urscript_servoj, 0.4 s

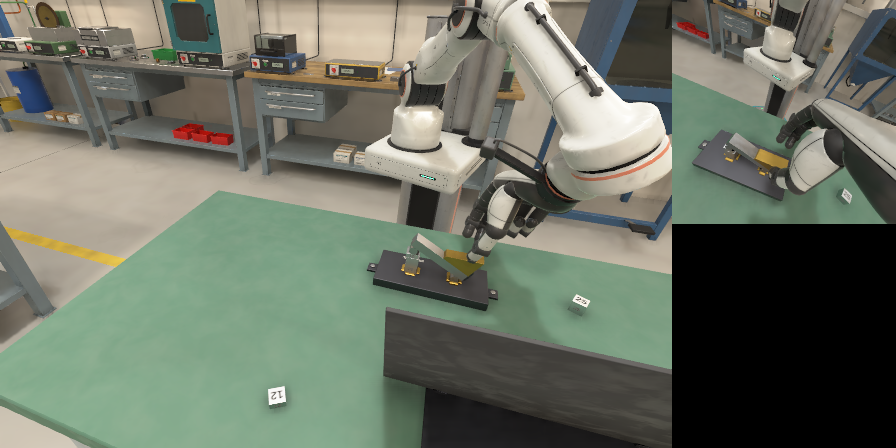R joints -40 51 61 -49 137 158, 487 327 117, 8 -27 -96, -96 -28 0, 48, tips 21 32 177, 34 101 178, 9 101 178, -14 56 92, -30 55 84. Torso joints 582. Base. Camera 1060 419 494, -68 -49 -55, -59 81 1
servoj([-0.7060, 0.8939, 1.0681, -0.8554, 2.3896, 2.7595])
rq_move(166)
set_thumb([0.021, 0.032, 0.177])
set_index([0.034, 0.101, 0.178])
set_middle([0.009, 0.101, 0.178])
set_ring([-0.014, 0.056, 0.092])
set_little([-0.030, 0.055, 0.084])
set_torso([0.582])
set_base([0.000, 0.000, 0.0000])

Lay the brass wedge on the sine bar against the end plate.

servoj([-0.7278, 0.8942, 0.9893, -0.9641, 2.5548, 2.6635])
rq_move(165)
set_ring([-0.014, 0.057, 0.094])
set_little([-0.030, 0.056, 0.084])
set_base([0.000, 0.000, -0.0004])
